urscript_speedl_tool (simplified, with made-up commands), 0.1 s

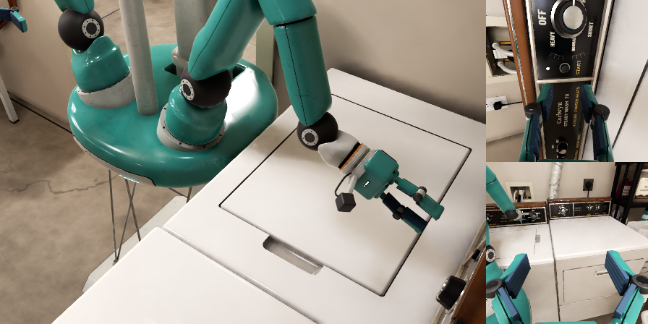R -456 501 863, 68 8 -73, -73 -4 -68, 96. L 306 682 580, 76 36 -54, -29 93 21, 39. Camera 1715, 0 69 72, 100 0 0

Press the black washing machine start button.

right: speedl(in_tool([0.000, 0.000, 0.000, 0.00, 0.00, 0.00]), a=5)
right: rq_move(0)
left: speedl(in_tool([0.000, -0.033, -0.121, -0.34, 0.00, 0.02]), a=5)
left: rq_move(58)
